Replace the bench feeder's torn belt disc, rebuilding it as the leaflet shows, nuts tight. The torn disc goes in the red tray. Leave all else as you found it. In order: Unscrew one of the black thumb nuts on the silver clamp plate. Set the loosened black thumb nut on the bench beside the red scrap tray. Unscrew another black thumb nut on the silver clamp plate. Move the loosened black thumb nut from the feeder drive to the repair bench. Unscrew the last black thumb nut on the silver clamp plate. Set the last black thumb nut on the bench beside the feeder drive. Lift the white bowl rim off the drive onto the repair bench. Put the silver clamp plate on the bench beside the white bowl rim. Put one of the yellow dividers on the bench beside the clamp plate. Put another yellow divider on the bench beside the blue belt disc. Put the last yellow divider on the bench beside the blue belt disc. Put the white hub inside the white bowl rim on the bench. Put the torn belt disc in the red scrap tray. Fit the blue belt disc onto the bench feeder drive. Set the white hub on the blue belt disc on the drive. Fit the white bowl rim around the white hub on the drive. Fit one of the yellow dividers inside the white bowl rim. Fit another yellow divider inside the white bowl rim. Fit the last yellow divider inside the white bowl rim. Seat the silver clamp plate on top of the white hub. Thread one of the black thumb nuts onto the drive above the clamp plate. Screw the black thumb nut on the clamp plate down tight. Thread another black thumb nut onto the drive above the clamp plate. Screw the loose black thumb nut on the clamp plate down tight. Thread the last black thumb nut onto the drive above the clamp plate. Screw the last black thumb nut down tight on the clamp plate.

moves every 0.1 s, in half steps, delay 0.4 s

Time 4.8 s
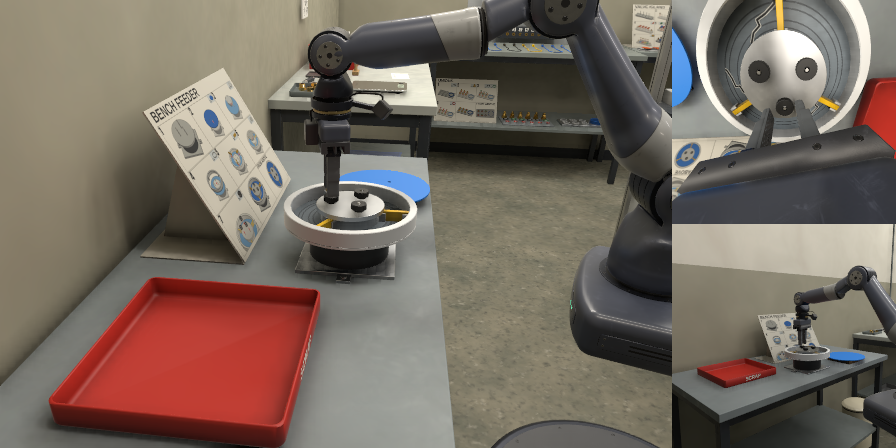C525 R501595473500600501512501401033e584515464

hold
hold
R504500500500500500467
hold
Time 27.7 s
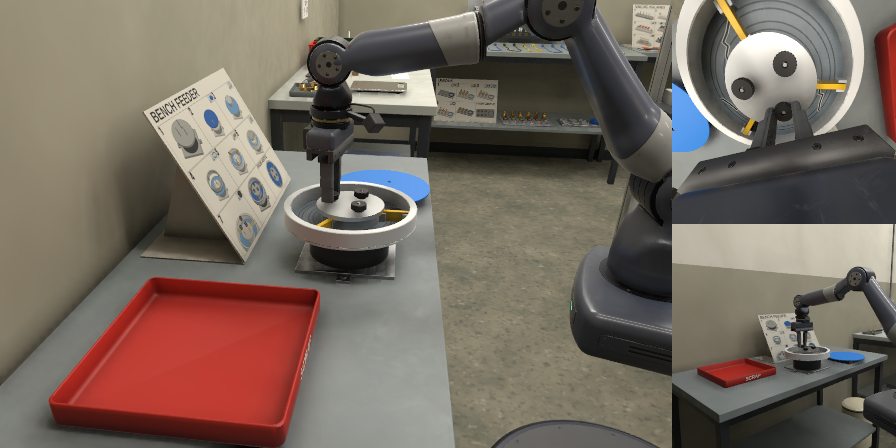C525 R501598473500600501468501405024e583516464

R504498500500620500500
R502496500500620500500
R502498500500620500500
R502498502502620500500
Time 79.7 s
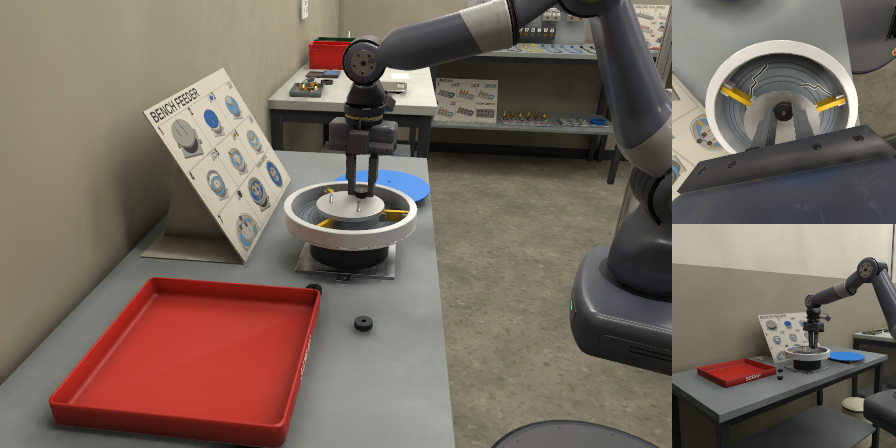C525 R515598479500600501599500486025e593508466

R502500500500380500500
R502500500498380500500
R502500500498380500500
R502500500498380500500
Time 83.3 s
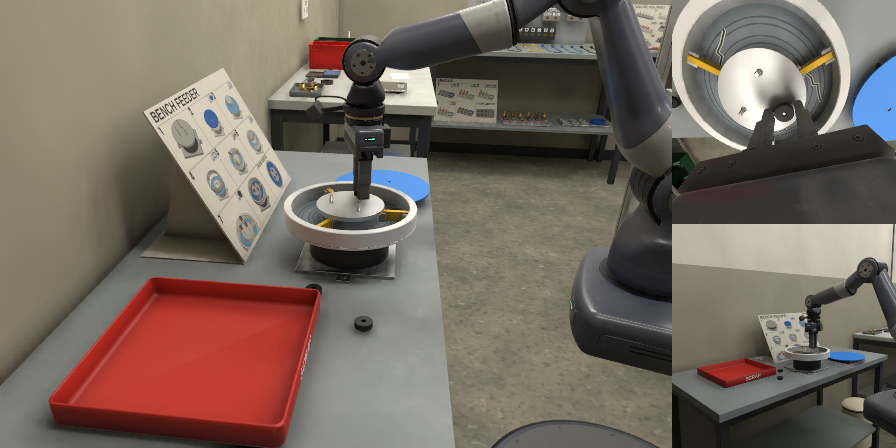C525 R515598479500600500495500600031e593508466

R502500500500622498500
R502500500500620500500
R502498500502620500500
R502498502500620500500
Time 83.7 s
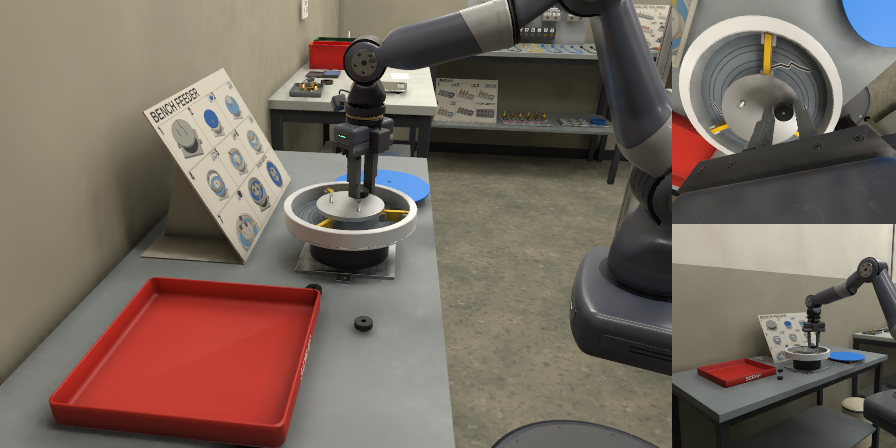C525 R515598479500600500575500566031e593508466

R502498500500620500500
R502498500500620500500
R502498500502620500500
R502500502502620500500
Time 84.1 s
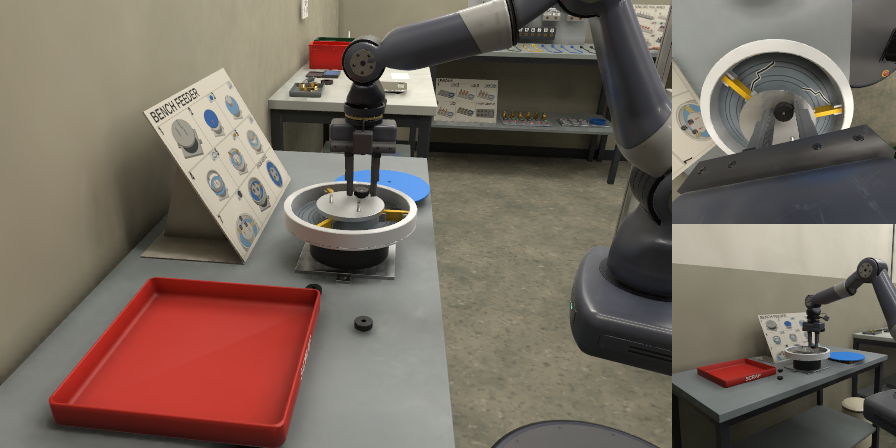C525 R515598479501600501598499482031e593508466

R502500500500612500500
R502498500500572500500
R502498500500526500500
hold
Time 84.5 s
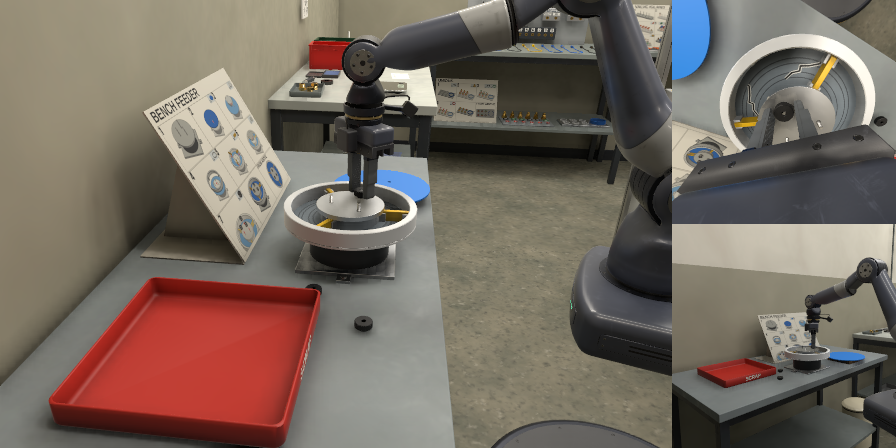C525 R515598479501600500557500418031e593508466

hold
R502498502500450500469
R502498502500400502500
R502498500500382502500
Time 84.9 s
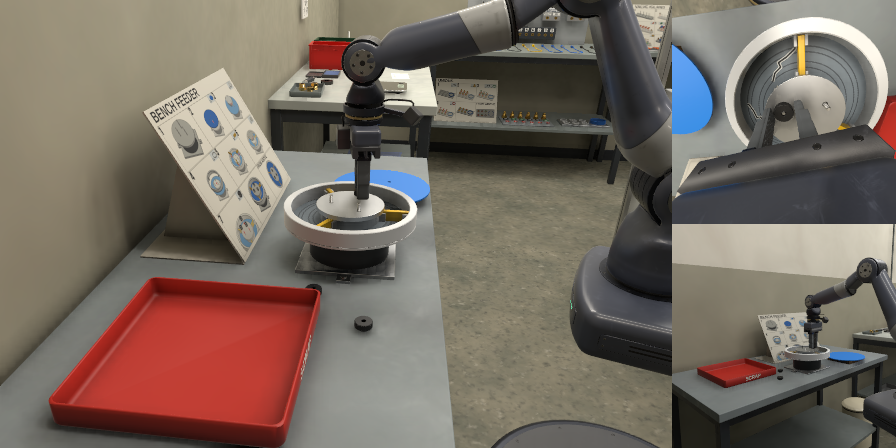C525 R515598479501600500507500400031e593508466

R502498500500380500500
R502498500500380500500
R502498500500382500500
R502498500498380500500
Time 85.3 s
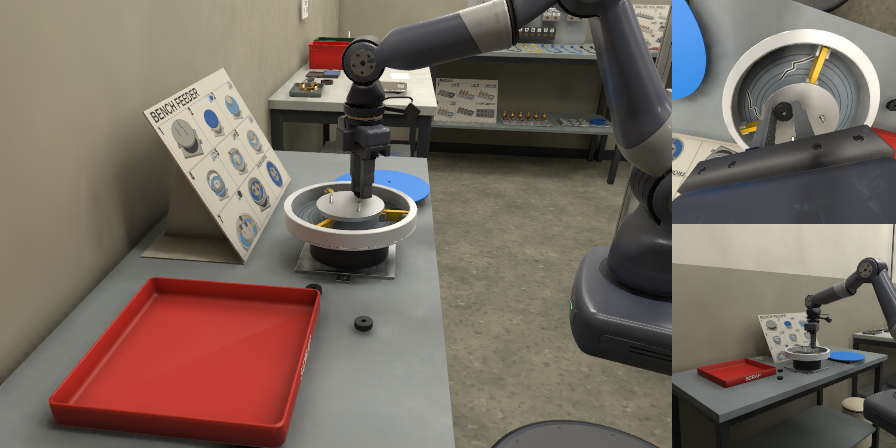C525 R515598479500600500552500414025e593508466

R502500500498380500500
R502500500498380500500
R502500500498378500500
R502500500498380500500
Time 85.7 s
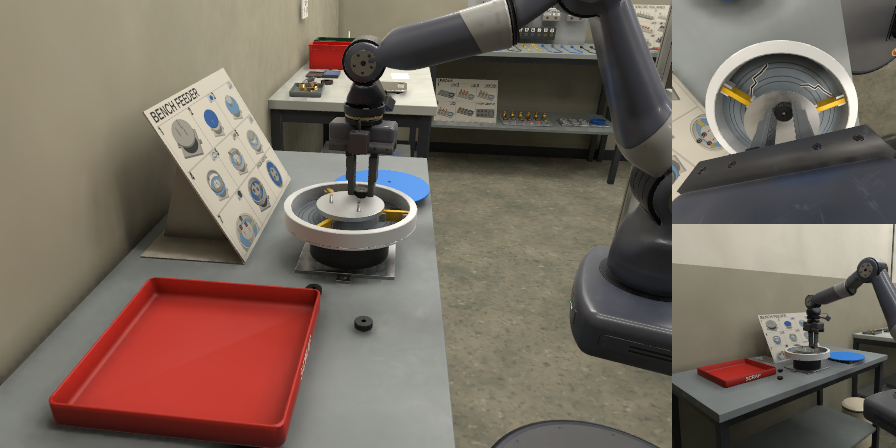C525 R515598479500600501599500487025e593508466

R502500500498380500500
R502500500498380500500
R502500500498378500500
R502500500498378500500
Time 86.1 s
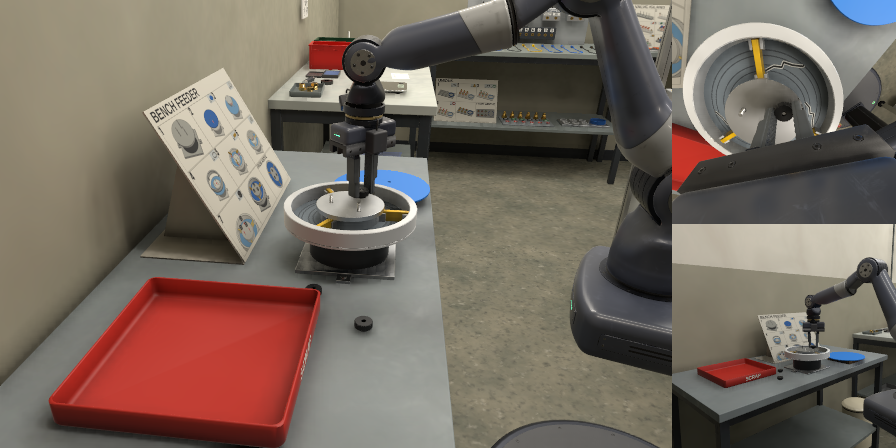C525 R515598479500600501572499569025e593508466

R502500500498380500500
R502500500498382500500
R502500500498380500500
R502500500498380500500
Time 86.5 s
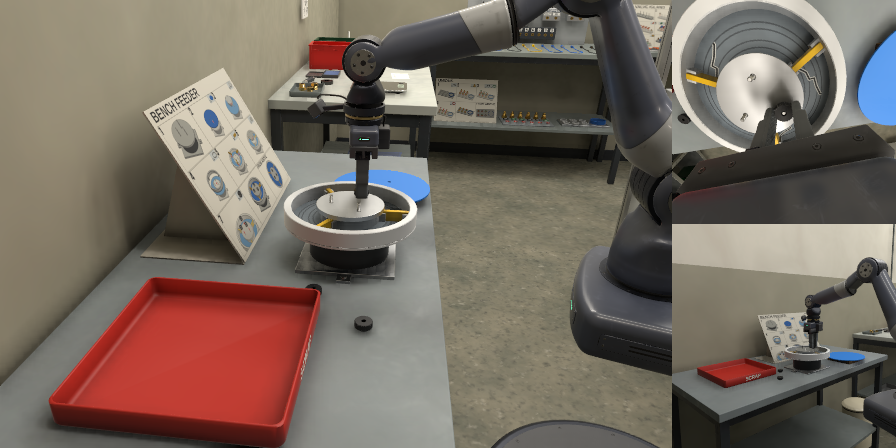C525 R515598479500600501502499600025e593508466

R502500500498380500500
R502500500498380500500
R502500500498380500500
R502500500500380500500
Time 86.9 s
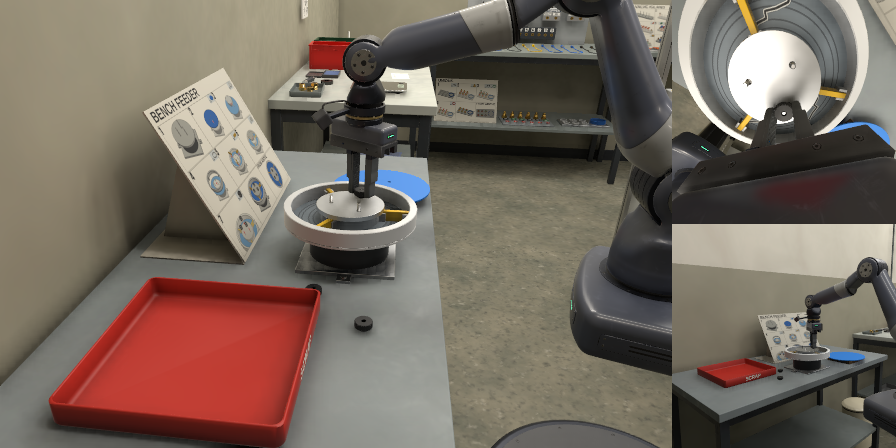C525 R515598479500600501417499555025e593508466

R502500500500380500500
R502500500500380500500
R502500500500390500500
R502500500500430500500
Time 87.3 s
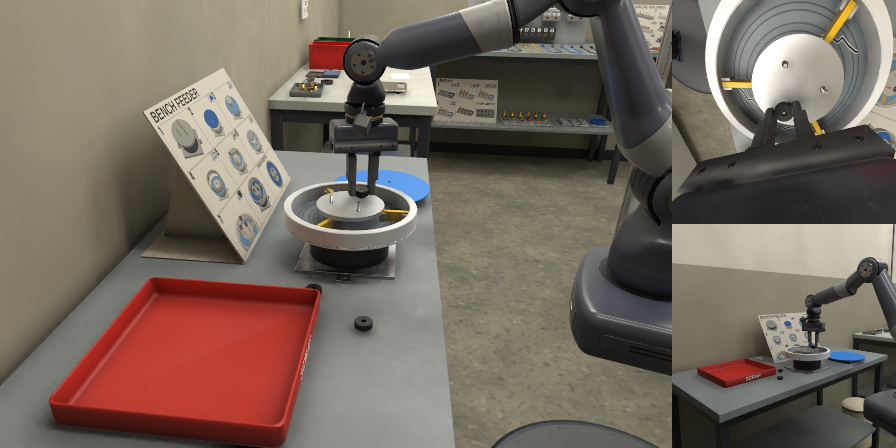C525 R515598479500600500402500480025e593508466

R502500500500474500500
hold
hold
R502500500500550500515
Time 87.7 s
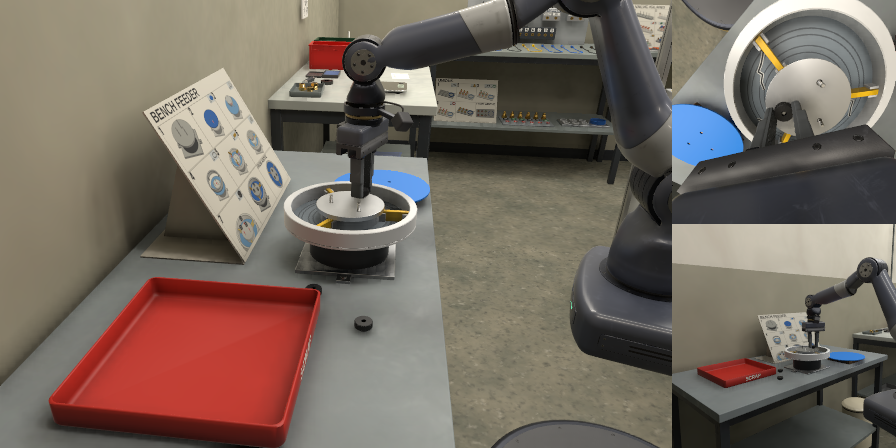C525 R515598479500600500458500409025e593508466

R502500500500600498506
R502500500500620498500
R502498502500618500500
R502498502500620500500
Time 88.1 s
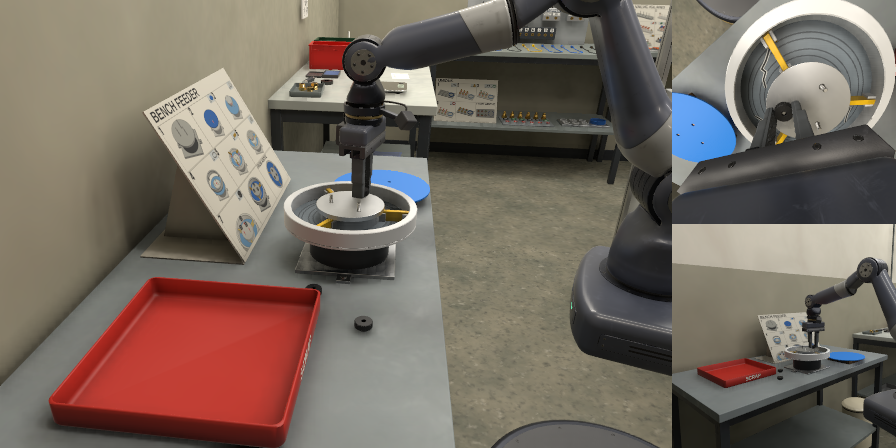C525 R515598479500600500459500409025e593508466

R502498500502620500500
R502498500502620500500
R502498500500620500500
R502500502500620500500
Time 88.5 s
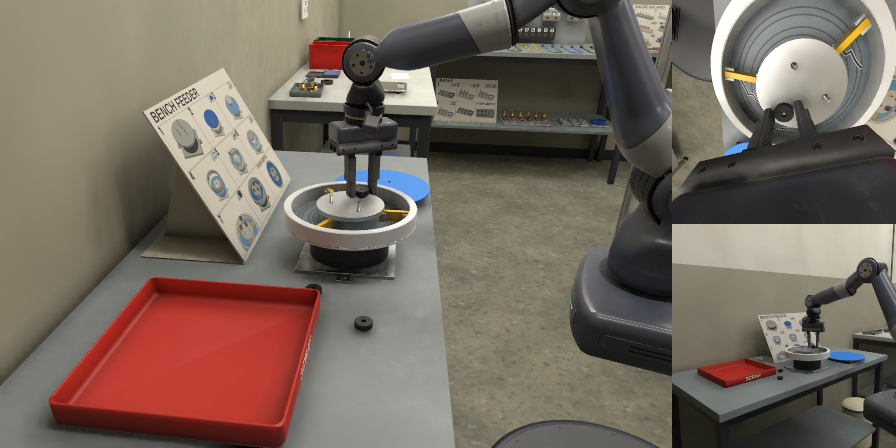C525 R515598479500600500404500473031e593508466

R502500502500620500500
R502498500500620500500
R502498500500622500500
R502498500500620500500
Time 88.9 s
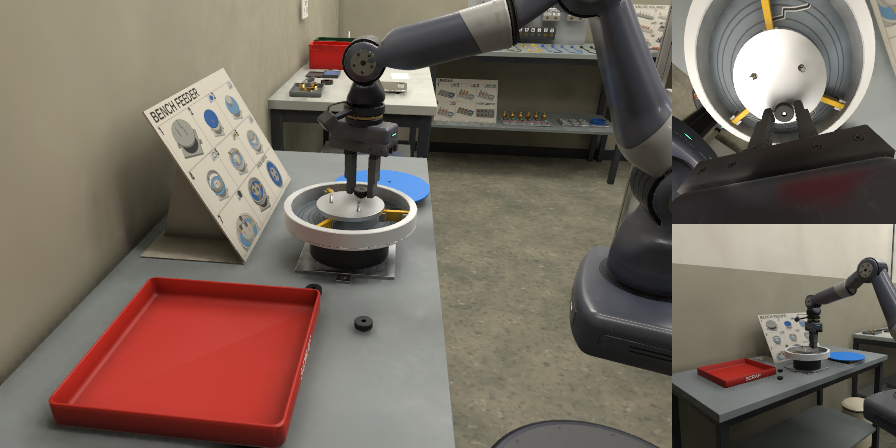C525 R515598479500600500419500558031e593508466

R502498500500620500500
R502498500500618500500
R502498500500620500500
R504498500500620500500
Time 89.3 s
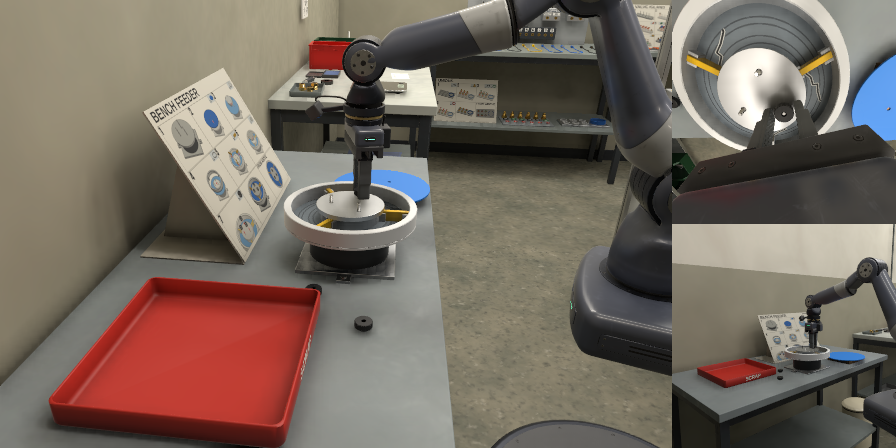C525 R515598479500600500496500600031e593508466

R504500502500622500500
R502500502500620500500
R502498500500620500500
R502498500500620500500
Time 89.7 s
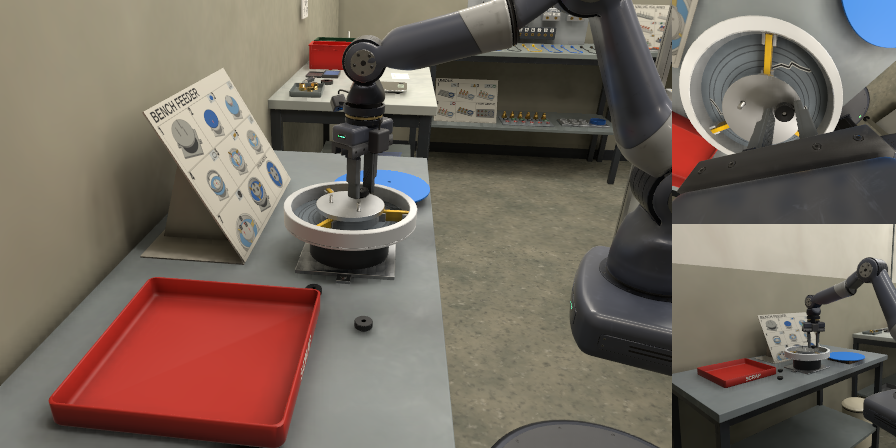C525 R515598479500600501567500574031e593508466

R502498500500618500500
R502498502500620500500
R502498500500622500500
R502500500500618500500
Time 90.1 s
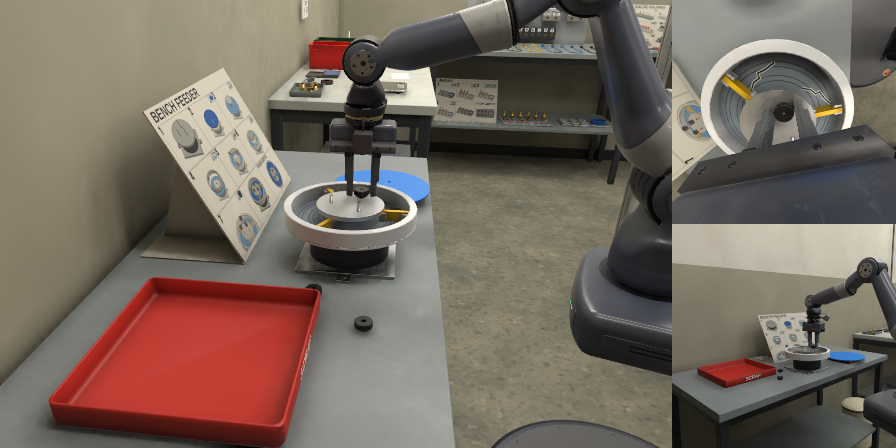C525 R515598479500600501598500482031e593508466

R502500500500610500500
R502498502500570500500
R502498502500526500500
R502498500
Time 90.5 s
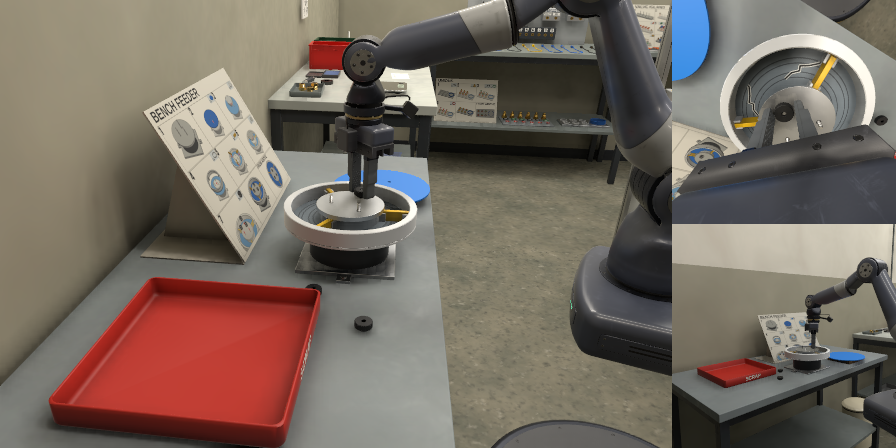C525 R515598479500600500547500412031e593508466

hold
R502498500500490500469
R502498500500450500500
R502498500500406500500
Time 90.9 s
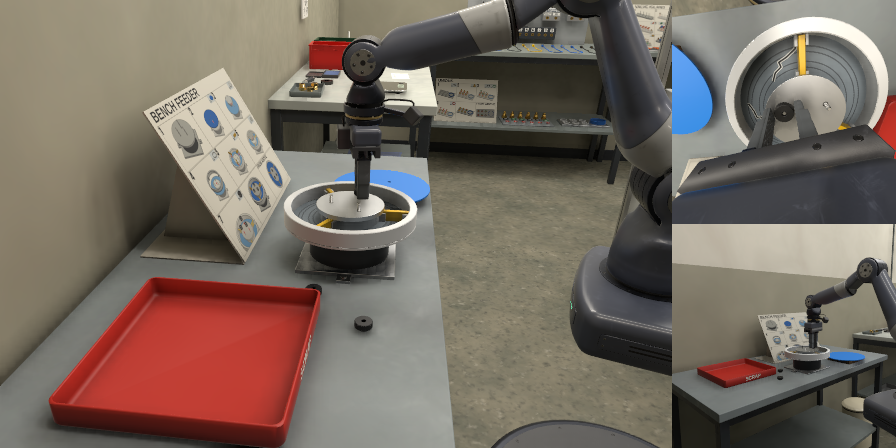C525 R515598479500600500507500400031e593508466

R502498500500384502500
R502500500500380502500
R502500500500380500500
R502500500500380500500
